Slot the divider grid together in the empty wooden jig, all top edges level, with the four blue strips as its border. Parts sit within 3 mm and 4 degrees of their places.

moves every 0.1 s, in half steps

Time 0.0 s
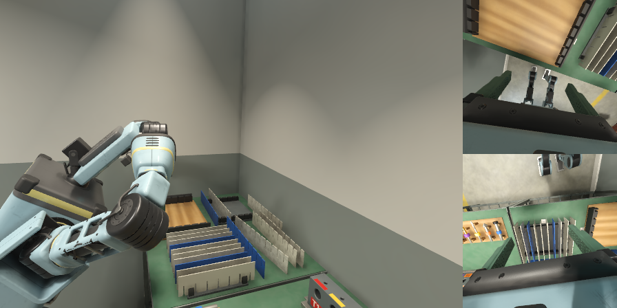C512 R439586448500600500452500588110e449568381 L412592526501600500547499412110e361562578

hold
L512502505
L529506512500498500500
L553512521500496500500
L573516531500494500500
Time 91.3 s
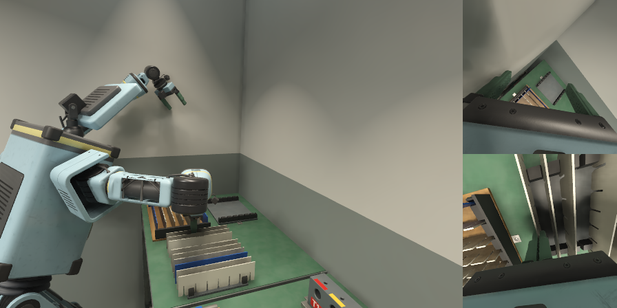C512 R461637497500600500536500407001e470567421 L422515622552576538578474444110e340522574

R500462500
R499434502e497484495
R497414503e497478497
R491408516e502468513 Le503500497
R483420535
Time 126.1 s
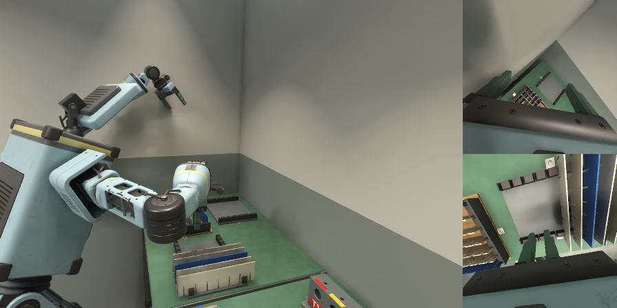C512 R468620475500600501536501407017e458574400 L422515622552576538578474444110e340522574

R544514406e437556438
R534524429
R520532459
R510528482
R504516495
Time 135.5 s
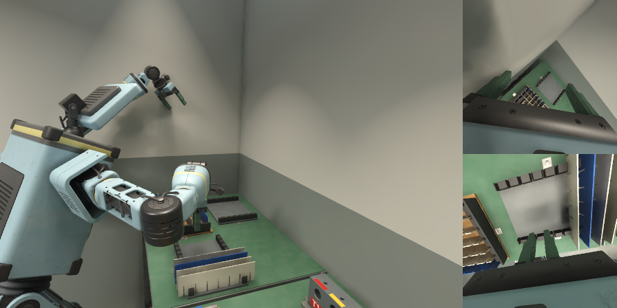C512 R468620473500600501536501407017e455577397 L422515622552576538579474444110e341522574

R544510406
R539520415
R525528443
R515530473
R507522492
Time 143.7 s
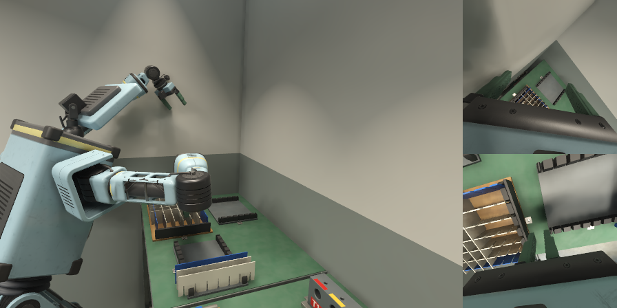C512 R454620499499600501536501407017e472566426 L422515622552576538578474444110e341522574

R544500403
R544500403
R545502404
R545502404
R545500404e433528424
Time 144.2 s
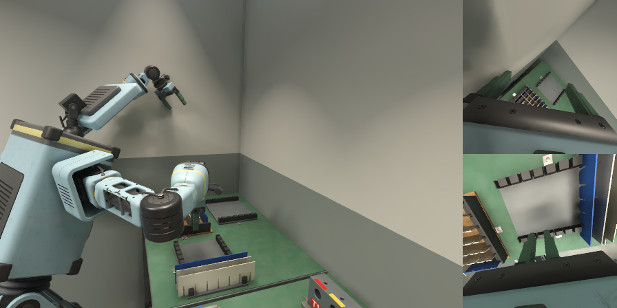C512 R467620473500600501536501407017e457573398 L422515622552576538578474444110e340522574

R545500404e435532434 Le500500500
R545500404e436528443
R545500404e438520452
R543508407e444516460
R542514415e452514470
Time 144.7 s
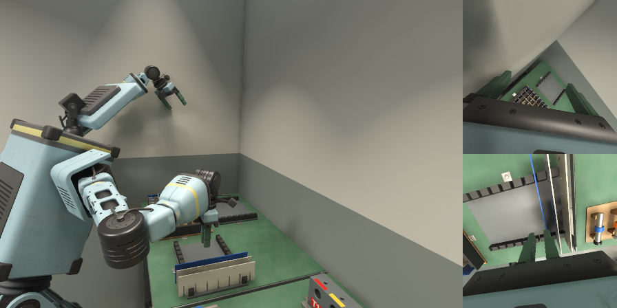C512 R479621448500600501536501407017e440580383 L422515622552576538578475443110e340522574

R532524432
R517530462
R506526487
R503514497
R503506500
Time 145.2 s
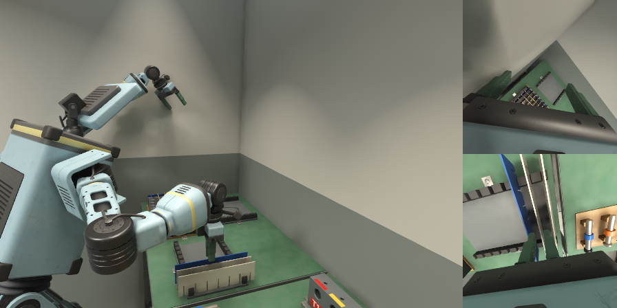C512 R483626441500600501536501407017e435581380 L422515622552576538578474444110e340522574

hold
R500500500
hold
hold
R499516502
R499532502
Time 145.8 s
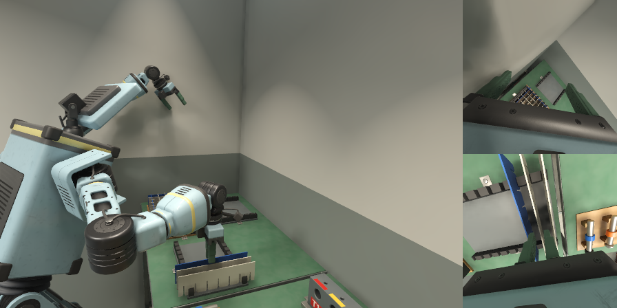C512 R483629441500600501536501407017e435580380 L422515622552576538578474444110e340522574

R500540500e496506499
R500540500
R500532500
R500520500
R500510500
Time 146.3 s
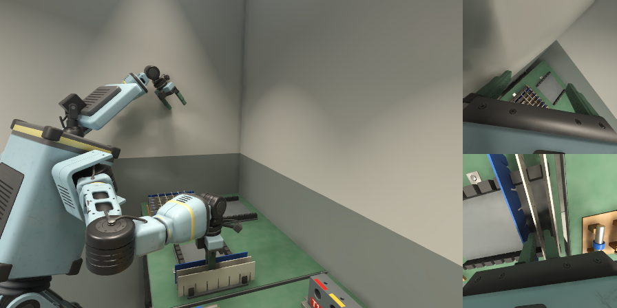C512 R483637441500600501536501407017e434581380 L422515622552576538578474444110e341522574

hold
hold
R500500500500500500482
hold
hold
hold
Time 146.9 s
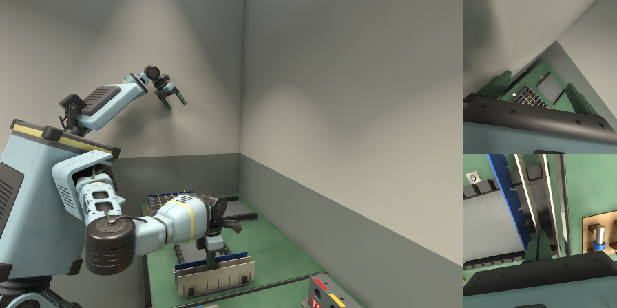C512 R483637441500600501536501407001e434581380 L422515622552576538578474444110e341522574

R500498500
R500482500
R500462500
R500440500e503502503
R499420502
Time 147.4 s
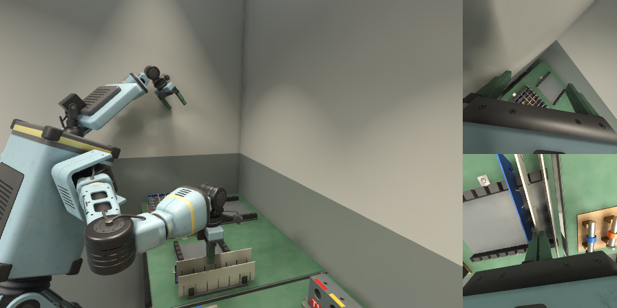C512 R483627441500600501536501407001e434581380 L422515622552576538578475444110e341522574

R494410513e516476509
R487416528e522458508
R476442556
R464470579
R456490594
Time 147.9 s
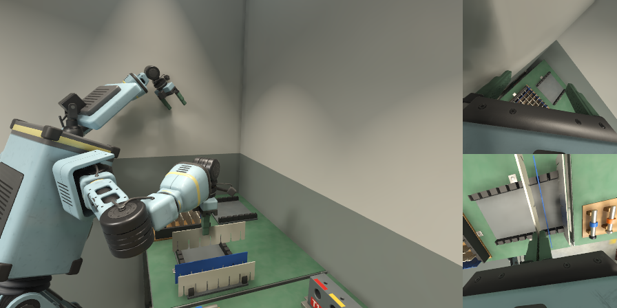C512 R476611454500600501536500407001e442574384 L422515622552577538579475444110e340522574

R454496597
R454500597
R454500597
R454500597
R455500598
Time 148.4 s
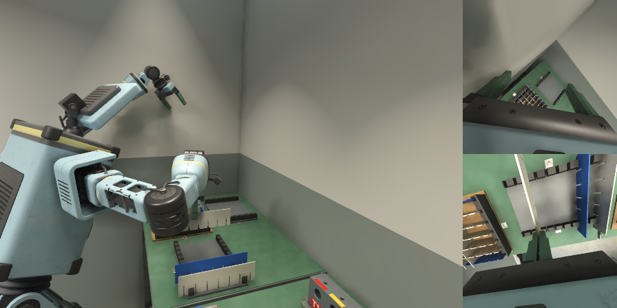C512 R463611480500600500537500407001e459570401 L422515622552576538579475444110e340522574

R455500598
R452500599e558486602
R454500597e547480608
R455498598e539480615
R454500597e529482617
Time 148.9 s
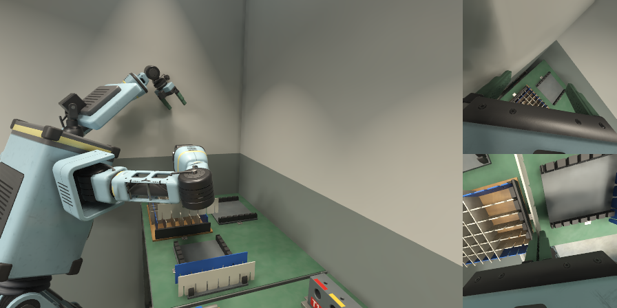C512 R450611507500600500536500407001e473566430 L422515622552576538579475444110e340522574

R454502597
R454500597
R455502596
R457510590
R462522578
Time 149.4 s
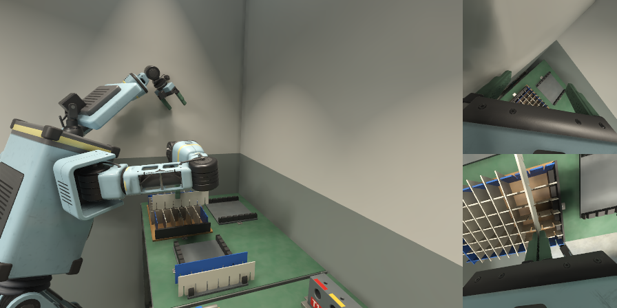C512 R437613532499600500536500407001e475564461 L422515622552577538579475444110e340522574

R474530552e490502560
R489532525e496506526
R499522507
hold
R500502500
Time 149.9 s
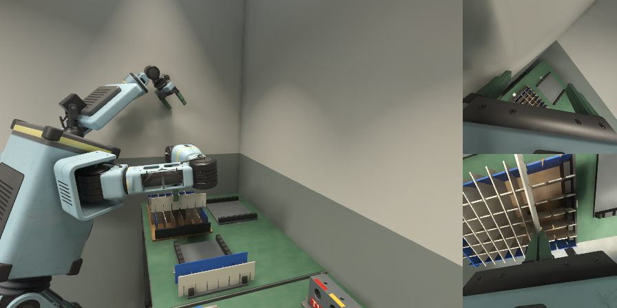C512 R434618537499600500536501407001e474565470 L422514622552576538578474444110e341522574

hold
hold
hold
R500514500
R499532502
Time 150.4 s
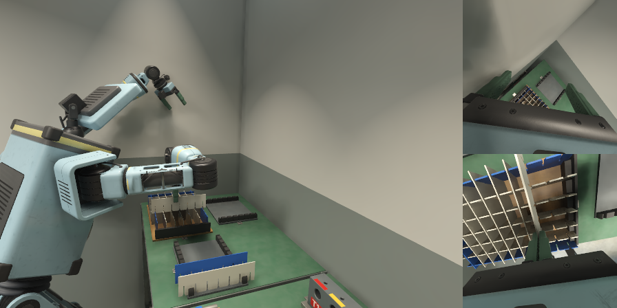C512 R434621537499600500536501407001e474566470 L422515622552576538578474444110e341522574

R500542500
R500542500
R500544500
R500544500
R500542500
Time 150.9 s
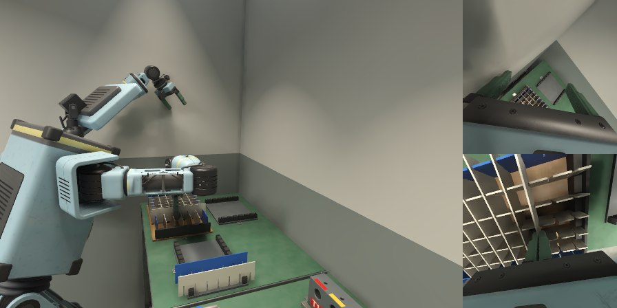C512 R434632537499600500536501407001e474572470 L422515622552576538578474444110e341522574

R500536500
R500526500
R500516500
R500508500
hold
hold
